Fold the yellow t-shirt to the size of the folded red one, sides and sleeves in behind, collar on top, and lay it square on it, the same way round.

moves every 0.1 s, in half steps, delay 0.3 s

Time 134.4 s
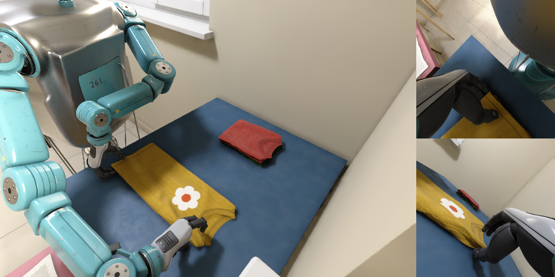C541 R495643314538585537562447558043t515518624i521576625m504576625e409600321 L425643376536585539557447563042t515482624i521425625m504425625e461587431

R494480493495500506500 L499478498493500506500
R494476493495500506500 L498476499493500506500
R492476494495500506500 L498476499491500507500
R494476493495500506500 L498474499492500509500
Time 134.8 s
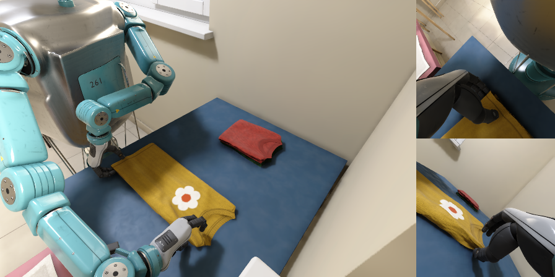C541 R495641314538585536562448559042t515518624i521575625m504575625e408600320 L425642376535586538558448563043t515482625i521424625m504425625e460589432

R494474493493500506500 L501474498492498509500
R491470498492506509500 L508472500490492507500
R489466505493512510500e455500482 L516468504490486507500
R488464510491516511500 L521464507488484510500e534488525
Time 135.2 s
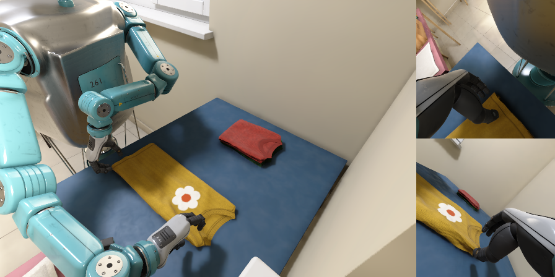C541 R493636312534588533564453560042t515518624i521575625m504575625e405599318 L424637376530590533560455566042t515482625i521425625m504425625e463589434

R488464510491516511500 L521464507488484510500e541476528
R489464512493516510500 L521466507488482508500e541470528
R489464512493516512500 L521466507488482508500e539470528
R488464510491516513500 L521466507488482510500e539470528
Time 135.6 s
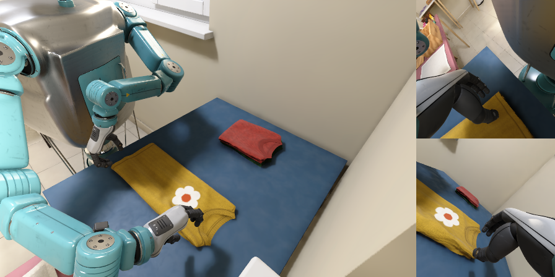C541 R491629312529592524572462558042t515518624i521575625m504575625e398598314 L427630376522594527557465574042t515482625i521425625m504425625e468588439

R490468509493516510500 L521468507490484509500e535470527
R493480506495510506500 L512480505493490506500e520480517
L504492501
hold
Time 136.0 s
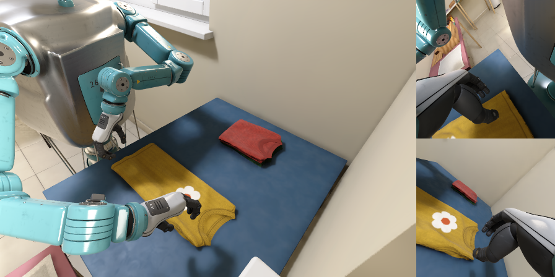C541 R488621314523596515581472551042t515518624i521575625m504575625e392596310 L431623377513597521548476584042t515482625i521425625m504425625e477582445

hold
hold
hold
R490502507501510504500t500495500i500505500m500505500 L522502504498488501500t500505500i500495500m500495500e515490516
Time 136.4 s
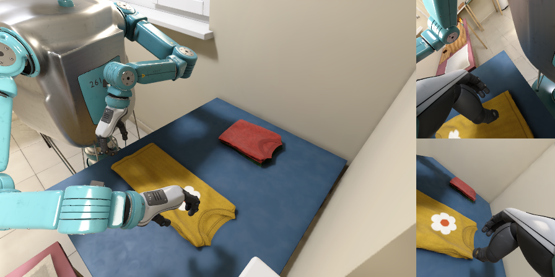C541 R487619315521597512584476548042t515518624i521575625m504575625e390594309 L432620377509598518545480587042t515482625i521425625m504425625e479579448

R479504514500520508500 L547502505496476501500e526482534
R474504520498524509500 L558502506495472504500e527488542
R474502520500524506500 L556502507493472504500
R474504520500524506500 L556502507493472504500
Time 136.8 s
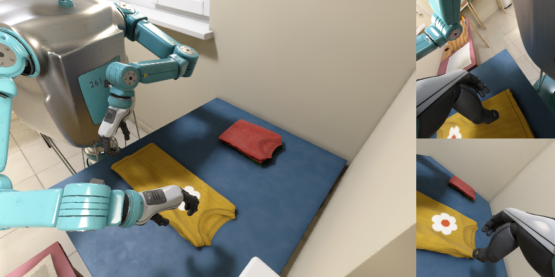C541 R485619316520597511587477544046t515516625i521578625m504578625e389595309 L435620378508598518540480590047t515484625i521422625m504422625e481578449

R474504520500524508500 L558502506495472504500
R473504520500522508500 L556502507494472502500
R474504518500522508500 L556504507494472502500
R474506518500524508500 L556502507495472504500
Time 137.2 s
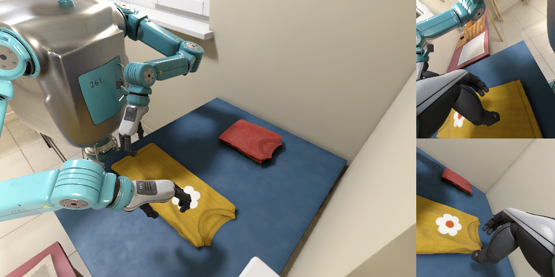C541 R480620320516598507595482527051t515514624i521580625m504580625e381594308 L447621379502599514521486597052t515486625i521420625m504420625e485578458

R474506520500524508500 L556504505495472504500
R478512523502524506500 L548510499494472502500
R481518528504524505500 L539518491494472500500
R482522532504522505500 L535522486496472499500
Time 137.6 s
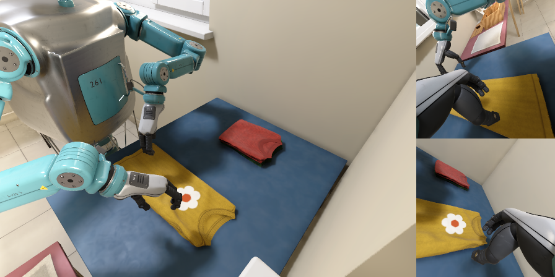C541 R474621324511599505599488510051t515514624i521580625m504580625e376594308 L459621380497599510500490600052t515486625i521420625m504420625e487579466

R484522532504522505500 L535522486496472501500
R484522532503522503500 L535520486496472501500
R484522530503522503500 L535520486496470499500
R484520530504524505500 L533522486496470499500
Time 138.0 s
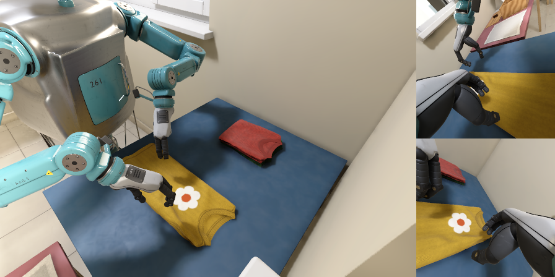C541 R470625330508600505599492493051t515514624i521580625m504580625e374598311 L468625378494600505479494598052t515486625i521420625m504420625e487582469

R484520530504524505500 L533522486494472500500e493512496
R484520532503522503500 L535522486494472502500
R482522532503522503500 L535522486496472501500
R482522532504522505500 L535520486496472499500
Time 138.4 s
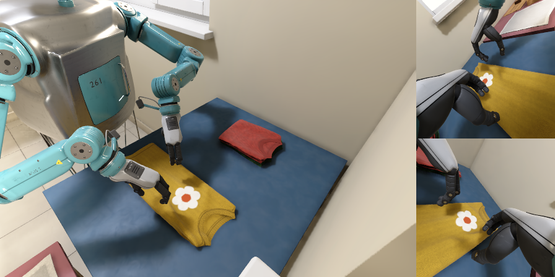C541 R466629337506600506597495475051t515514624i521580625m504580625e373604316 L476629375493600501458497591052t515486625i521420625m504420625e485586468

R485522527502522506500 L532520489496474499500
R490522517501514504500 L519522493496484499500
R496524507 L508522498
R500524500 L500524500500498500500
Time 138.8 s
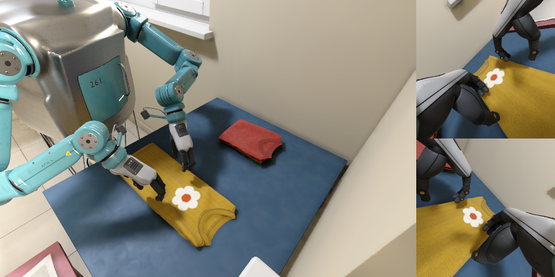C541 R462634343505600508591499459051t515514624i521580625m504580625e373610322 L483634372493600496440499580052t515486625i521420625m504420625e483589466

R502524499 L500524500
R500524500 L500524500
R498522501 L500522500
R500512500
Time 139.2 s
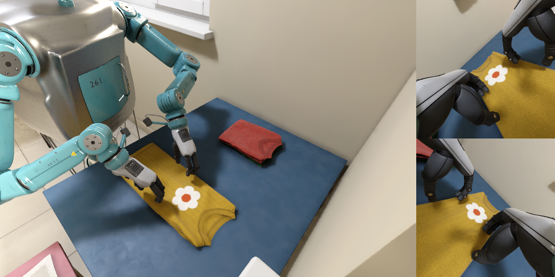C541 R462639345504600508589500455051t515514624i521580625m504580625e373613326 L485639371493600494436500577052t515486625i521420625m504420625e481592466

L500504500
L500500500
hold
L500500500
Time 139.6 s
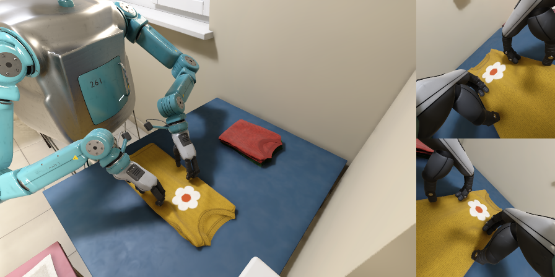C541 R461643345504600508589500455051t515514624i521580625m504580625e371613327 L485643371493600494436500577052t515486625i521420625m504420625e480593466

R500506500 L500504500
R500510500 L500510500
R500512500 L500512500
R500512500 L500512500
R500512500 L500512500
R500512500 L500512500
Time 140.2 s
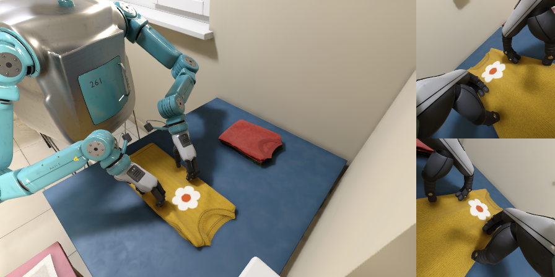C541 R462644345504600508589500455051t515514624i521580625m504580625e371613327 L485644371493600494436500577052t515486625i521420625m504420625e479594466

hold
Rt500499500 L498506501
hold
Ri501500500 Lm500499501
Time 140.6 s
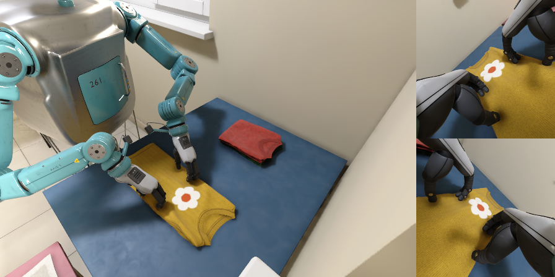C541 R462646345504600508589499455051t515514624i521580625m504580625e370614328 L485646371494600494436500577052t515487625i521420625m504420625e479595466

Rt500503500i501497500m500498501 Lt500496500i500502500m500502501
Rt500505500i500495500m500496501 Lt500494500i500505500m500504501
Rt500505500i500495500m500496500 Lm500505500
Rt500505500i500495500m500495500 Lt500495500i500505500m500505500
Rt500504500i500495500m500495500 Lt500495500i500505500m500505500
Rt500504500i500495500 Lm500505500
Rt500504500i500495500m500496501 Lt500495499i500504500m500504500
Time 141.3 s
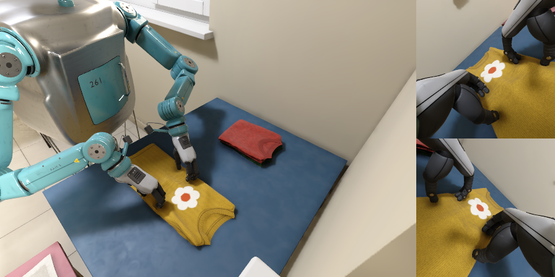C541 R462646345505600507589499455045t515517624i521576625m504577625e370614328 L485646371494600494436501577045t515483625i521424625m504422625e479595466

Rt500505500i500495500m500496501 Lt500495499i500504500m500504500
Rt500505500i500495500m500496501 Lt500495500i500504500m500504500
Rt500505500i500494500m500495500 Li500504500m500504500
Rt500505500i500494500m500495500 Lt500496500i500505500m500504501
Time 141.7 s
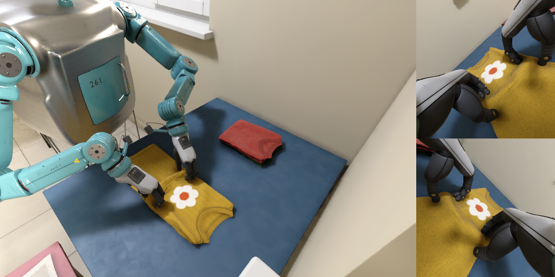C541 R462646345505600508589499455035t515521625i521571625m504573625e370614328 L485646371493600494436500577037t515480625i521429625m504428625e479595466

Rt500505500i500494500m500495500 Lt500495500i500505500m500504501
Rt500505500i500494500m500496501 Lt500495500i500505500m500504501
Rt500505500i500493500m500496501 Lt500495500i500505500m500505500
Rt499506499i500493499m500495500 Lt500495500i500505500m500505500
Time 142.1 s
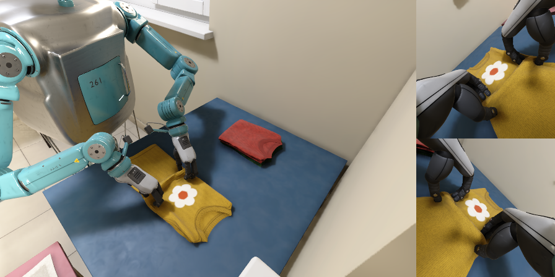C541 R462646345505600508589499455024t515527625i521565626m504567625e370614328 L485646371493600494436500577028t515476625i521433625m504432625e479595466

Rt499506499i500492499m500495500 Lt500494500i500505500m500505500
Rt500505499i500493499m500495500 Lt500494500i500506500m500505500
Rt500504500i500494499m500496500 Lt500493499i500506499m500505500
Rt500505500i499493499m500495500 Lt500493499i500507499m500505500
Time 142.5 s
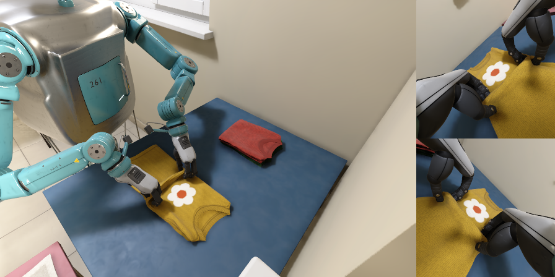C541 R462646345505600508589499455013t516532625i521558626m504561625e370614328 L485646371493600494436501577018t515471625i521439626m505437625e479595466

Lt500492499i500506500m500505500
Rt500502499i499493498m500495500 Lt500498499i500506500m500505500
Ri500497499m500495500 Li500508498m500506500
Rm500497500 Lt500489497i499508497m500503498
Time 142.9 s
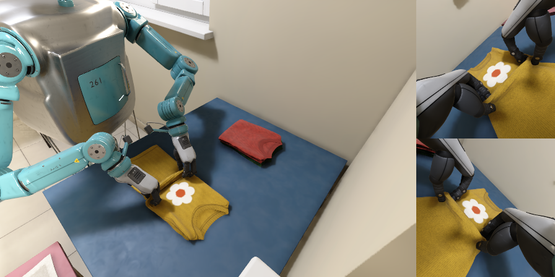C541 R462646345505600508589499455006t515534625i522553626m504556625e370614328 L485646371493600494436500577009t515467625i521445626m505442625e479595466

Rt501517495i499490496m500497498 Lt502475492i498515494m500506497
Rt503530489i498481492m500493496 Lt504463484i497521489m500509494
Rt504538482i497475487m501490494 Lt504462482i497524487m500510494
Rm501490494 Li496525487
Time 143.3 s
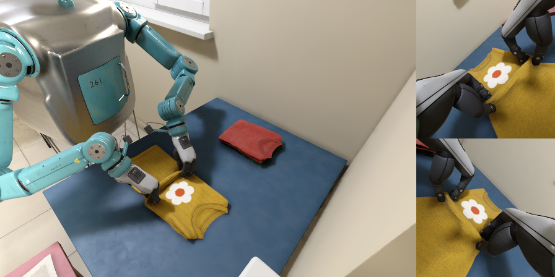C541 R462646345505600508589499455004t515533625i521551626m504553626e370614327 L485646371493600494436501577006t516469625i522449626m505447626e479595466

Rt505537482
hold
Lt504463482
hold
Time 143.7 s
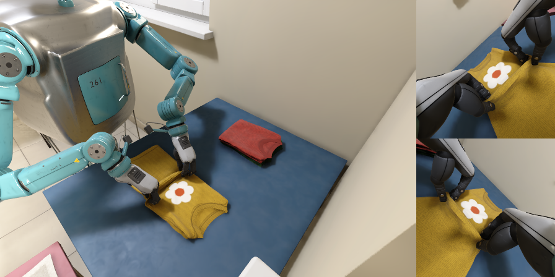C541 R462646345504600508589500455001t515535625i521551626m505552624e370614328 L485646371493600494436500577003t516465625i522448626m503447624e479595466

Rt504537482 Lm501510495
hold
hold
Lm502510495
L502504501
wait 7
R499504498
hold
hold
hold
hold
R503492497 L504492499
R505480494 L507480496e512484497
R506472492 L507472494
R506470492 L507470494
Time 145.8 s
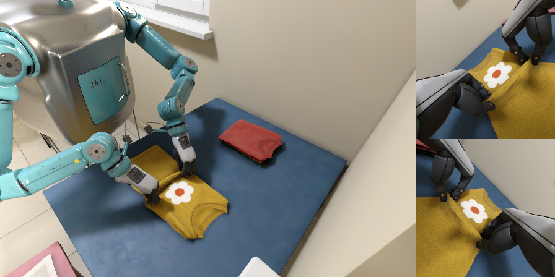C541 R461646345504600508589500455001t515536625i521551626m505552625e370614327 L485646371493600494436500577002t516465625i522448626m504447625e479595466

R513468488499500498500 L512468490499500498500
R518466484499500496500 L520466484497500497500
R519466480497500497500 L524466481
R519466480497500497500 L522466481497500497500
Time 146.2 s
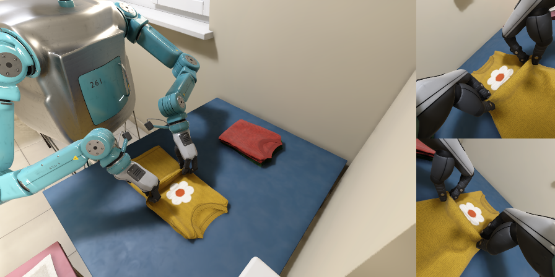C541 R463641344504600508589500455001t515536625i521551626m505552624e373613326 L486641370493600494436500577002t516465625i522448626m504447625e481592465

R521466479496500495500 L522466481495500497500
R522466481 L520466482495500497500
R522466481499500496500 L520466482497500497500
R522466481498500494500 L522466481497500497500
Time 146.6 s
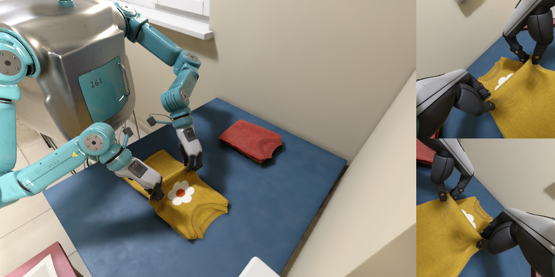C541 R467633340507600506589497455001t515536625i521551626m505552624e377611324 L491633366495600492436503577002t516464625i522448626m504447625e482588462

R519466480 L522466481495500497500
R519466480497500497500 L522464481495500497500
R521466479496500495500 L522466481497500497500i496526487e506474486
R522466481498500494500 L522466481497500497500
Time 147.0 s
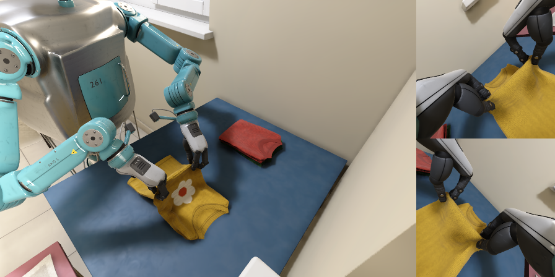C541 R472626336510599505589493455001t515536625i521551626m505552624e382610321 L495626362497599490436506577002t516464625i522448626m504447625e483585459

R522464481499500496500 L519466480497500497500
R520464482499500496500 L520464482495500497500t504463482
R519466480498500494500 L522466481495500497500
R520466482496500495500 L520464482497500497500
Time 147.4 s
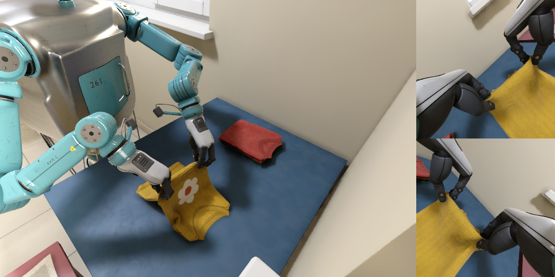C541 R476618331513599503589490456001t515536625i521551626m505553624e387607319 L500618358499599487437510577002t516464625i522448626m504447625e484580456

R517464487497500497500 L517462487497500497500
R513462494 L515462494497500497500
R512460497499500496500 L512462497497500497500
R511460495 L512460497
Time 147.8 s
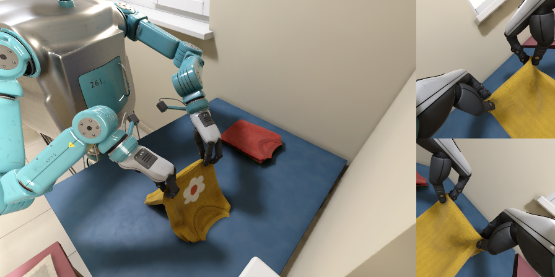C541 R481611327516599502589486456001t515536625i521552626m505553624e392604317 L504611353501599484437513576002t516464625i522447626m503447625e484575452

R511460495499500496500 L511458495498500499500e505472496
R511458495 L511460495498500499500e508464500
R512458497498500499500 L512460497498500499500e509460502
R512460497497500497500 L512460497497500497500e506466498
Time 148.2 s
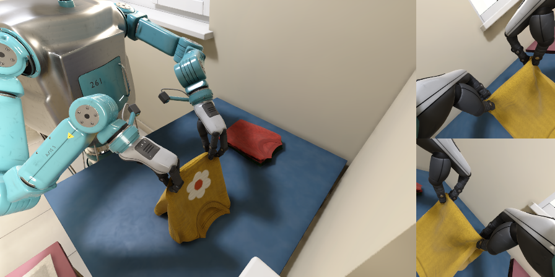C541 R483602326518598501588484456001t515536625i521552626m505553625e397601316 L507602352503598482437516576002t516464625i522447626m503447625e485571451

R512460497 L512458497e503472497
R509460495499500498500 L510460497498500499500e503468497
R511460495499500496500 L511460495498500499500e504462499
R511464495 L512462497e501466498
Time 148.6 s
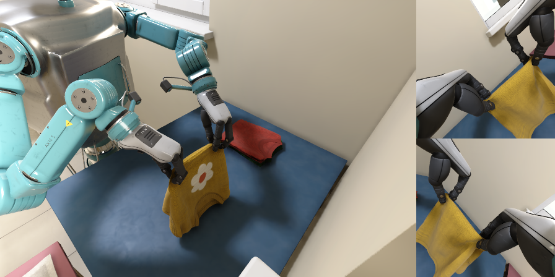C541 R486592325521598499588481456001t515536625i521552626m505553625e404597315 L510592351505598480437519576002t516464625i522447626m503447625e486562451

R506478498 L506478498
R502490499 L502490499
L500500500499500498500
hold
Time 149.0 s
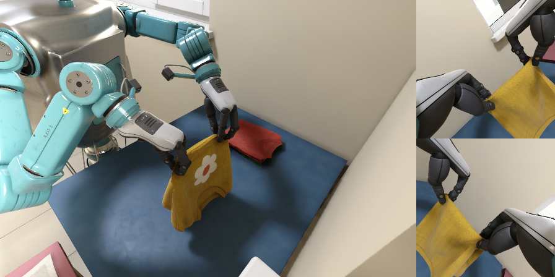C541 R488585324522597499588479456001t515536625i521552626m505553625e408594315 L512585350506598479437520575002t516464625i522447626m503447625e487557450

hold
L500500500
hold
hold
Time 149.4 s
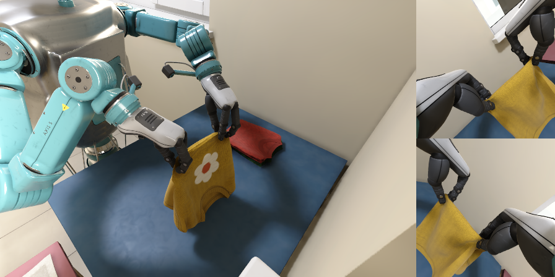C541 R489584324522597499588479456001t515536625i521552626m505553625e408593314 L512584350507597479438521575002t516464625i522447626m503447625e487556450

hold
hold
hold
hold
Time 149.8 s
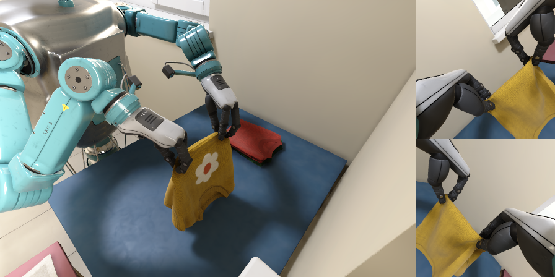C541 R489584324522597499587479456001t515536625i521552626m505553625e408593314 L512584350507597479438521575002t516464625i522447626m503447625e487556450

hold
hold
hold
hold
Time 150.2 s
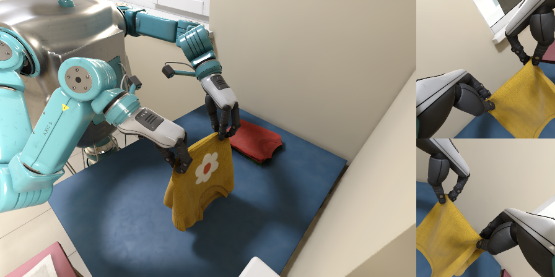C541 R489584324522597499587479456001t515536625i521552626m505553625e408593314 L512584350507597479438521575002t516464625i522447626m503447625e487556450

hold
hold
hold
hold
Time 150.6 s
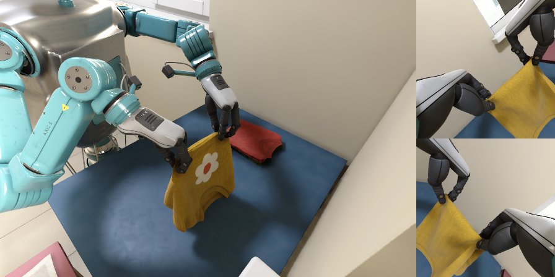C541 R489584324522597499587479456001t515536625i521552626m505553625e408593314 L512584350507597479438521575002t516464625i522447626m503447625e487556450

hold
hold
R507498504499500498500 L507498504
R513496509 L513496509498500499500
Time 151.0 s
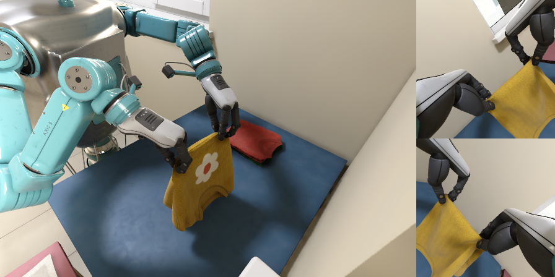C541 R489584324522597499587479456001t515536625i521552626m505553625e408593314 L512584350507597479438521575002t516464625i522447626m503447625e487556450

R516494512497498497500 L516494512
R518494512 L517494514498500499500
R518496512499498496500 L516494512498500499500
R518494512 L518496513497498497500
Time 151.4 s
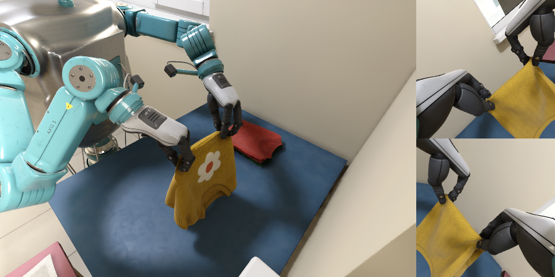C541 R491583325524597498587478457001t515536625i521552626m505553625e410593315 L514583352507597478438522575002t516464625i522447626m503447625e487556452

R526494519499498496500 L527496521497498497500
R537496529496496495500 L535494529495496497500m501511494
R543496533496496493500 L541496534494496495500
R543496533498496492500 L542496536494496495500i496527486
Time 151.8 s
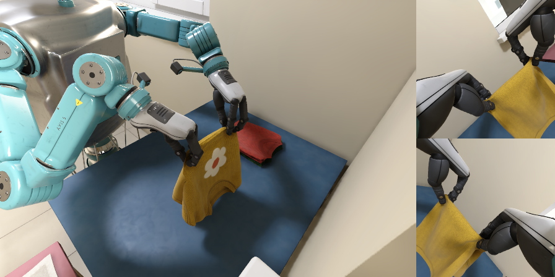C541 R496582328526597498587475458001t516536625i521552626m505553625e414592317 L519582355509597476437525574002t516464625i522447626m503447625e489557456

R540496532498496492500 L541496534494496495500
R542494532498496492500 L541496534494496495500
R542496532498496494500 L541496534496496495500e509498531
R542496532498496494500 L541496534496498495500e509496531
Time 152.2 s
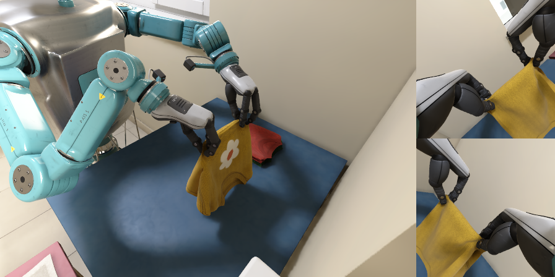C541 R504581334530595496587471461001t516536625i521552626m505553625e419592321 L527581361513595472436529571002t516464625i522447626m502447625e491558461

R542496532496496493500 L541496534494498495500
R543496533496494493500 L541496534494496495500
R542494532498494492500 L541494534494496495500
R540496532498496494500 L541494534494496495500
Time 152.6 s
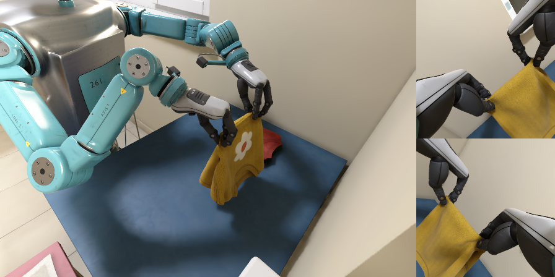C541 R513580341534594496587466464001t516536625i521552626m505553625e425591326 L536580368517594470436534569002t516464625i522447626m502447625e493558468

R540496532498496494500 L543496533494496495500
R543496533498496492500e520488519 L541498534496496495500
R542500532498496492500 L541500534497496497500
R540502530498496494500 L539502533497496497500
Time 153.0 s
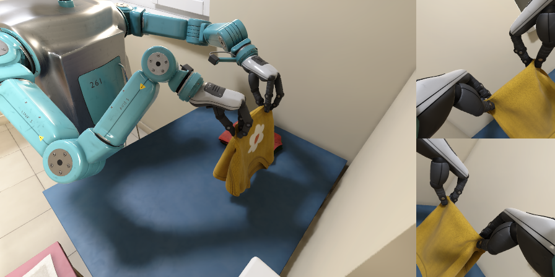C541 R522579348539592495587462468001t516536625i521552626m505553625e431590331 L545579376521592466435539566002t516464625i522447626m502447625e494560474

R538504531498496494500 L539504533497496497500
R539504533498496494500e518486518 L539504533496496495500
R540502532498496494500e517478510 L541502534496496495500
R540502532498496494500e518480513 L541502534494498495500
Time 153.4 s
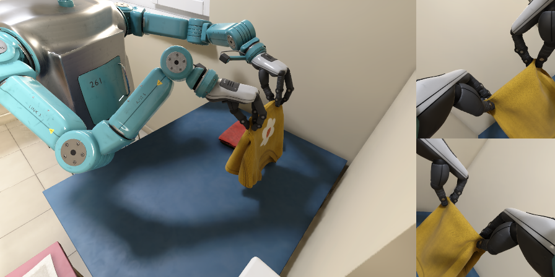C541 R533579356543590495586457471001t516536625i521552626m505553625e437587337 L555579384525590465434543562002t516464625i522447626m502447625e494561479

R540504530498496494500 L539504533495498497500
R540504532498496494500 L539504533497496497500
R539502533498494494500 L539504533496496495500
R538504531498494494500 L539504533496496495500
